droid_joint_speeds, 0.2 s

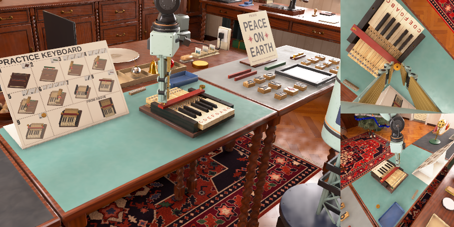R joints 36 47 97 0 36 -163, 688 -485 113, 0 0 -100, 80 60 0, 26. Torso joints 166. Base. Camera 1451 386 624, -60 -66 -45, -75 66 3

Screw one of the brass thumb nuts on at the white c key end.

[0.00, 0.02, 0.00, 0.00, -0.03, 0.00, 1.00, 0.000, 0.000, 0.000, 0.00]
